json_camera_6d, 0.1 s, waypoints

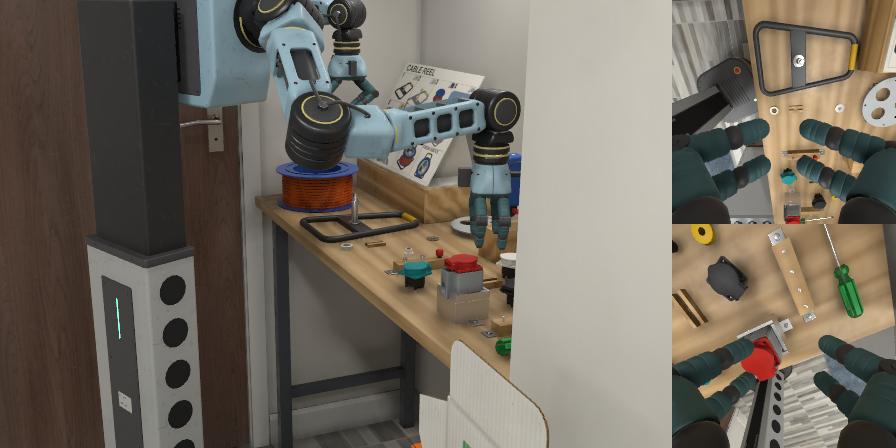R 258 25 1430, 1 96 27, -6 27 -96, 54, tips 19 -32 117, 19 38 123, -19 36 121, -19 -35 120. L 25 -248 1900, 0 96 28, 95 -9 29, 22, tips 19 19 109, 19 -19 109, -19 -19 109, -19 19 109. Base. Camera 575, -1 -96 -28
{"right": {"position": [0.258, 0.025, 1.430], "rotation": [0.998, 0.007, -0.057, -0.056, 0.274, -0.960], "gripper": 0.054, "thumb": [0.019, -0.032, 0.117], "index": [0.019, 0.038, 0.123], "middle": [-0.019, 0.036, 0.121], "ring": [-0.019, -0.035, 0.120]}, "left": {"position": [0.025, -0.248, 1.900], "rotation": [-0.303, -0.266, 0.915, 0.953, -0.089, 0.290], "gripper": 0.022, "thumb": [0.019, 0.019, 0.109], "index": [0.019, -0.019, 0.109], "middle": [-0.019, -0.019, 0.109], "ring": [-0.019, 0.019, 0.109]}, "base": [0.000, 0.000, 0.000]}

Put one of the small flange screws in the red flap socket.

{"right": {"position": [0.288, 0.072, 1.406], "rotation": [0.937, 0.090, -0.338, -0.350, 0.254, -0.902], "gripper": 0.035, "thumb": [0.019, -0.023, 0.109], "index": [0.019, 0.026, 0.110], "middle": [-0.019, 0.025, 0.110], "ring": [-0.019, -0.025, 0.109]}, "left": {"position": [0.024, -0.248, 1.900], "rotation": [-0.291, -0.267, 0.919, 0.957, -0.087, 0.277], "gripper": 0.022, "thumb": [0.019, 0.020, 0.109], "index": [0.019, -0.019, 0.109], "middle": [-0.019, -0.019, 0.109], "ring": [-0.019, 0.019, 0.109]}, "base": [0.000, 0.000, 0.000]}
